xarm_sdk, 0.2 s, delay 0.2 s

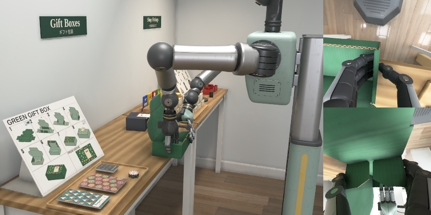R 462 -99 816, 7 71 -70, -100 9 -1, 126, tips 0 -84 140, 23 63 146, 0 69 149, -23 69 148. L 442 101 819, 0 -7 -100, -7 99 -7, 4, tips 0 10 143, 23 -11 146, 0 -11 146, -23 -11 145. Base. Camera -15 1545 1408, 32 -91 -25, -94 -33 2
right.set_servo_cartesian([462.4, -98.6, 816.1, -179.5, 45.4, -95.0])
right.set_gripper_position(850)
right.move_thumb(0.0, -84.4, 140.4)
right.move_index(23.0, 63.2, 146.4)
right.move_middle(0.0, 68.7, 148.6)
right.move_ring(-23.0, 69.3, 147.8)
left.set_servo_cartesian([442.0, 101.1, 818.8, -175.8, -0.4, -176.0])
left.set_gripper_position(24)
left.move_thumb(0.0, 10.1, 142.5)
left.move_index(23.0, -11.3, 145.9)
left.move_middle(0.0, -11.1, 145.7)
left.move_ring(-23.0, -10.9, 145.4)
base.move(0.0, 0.0, 0.0)

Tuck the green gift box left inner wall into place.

right.set_servo_cartesian([462.1, -98.4, 816.2, -179.8, 45.3, -95.2])
right.set_gripper_position(813)
right.move_thumb(0.0, -69.1, 147.3)
right.move_index(23.0, 50.1, 148.2)
right.move_middle(0.0, 64.7, 150.0)
right.move_ring(-23.0, 65.3, 149.1)
left.set_servo_cartesian([442.2, 101.6, 807.7, -177.9, -0.3, -176.1])
left.set_gripper_position(0)
left.move_thumb(0.0, -2.9, 137.0)
left.move_index(23.0, -1.2, 141.9)
left.move_middle(0.0, -2.1, 142.7)
left.move_ring(-23.0, -1.9, 141.4)
base.move(0.0, -0.1, 0.0)
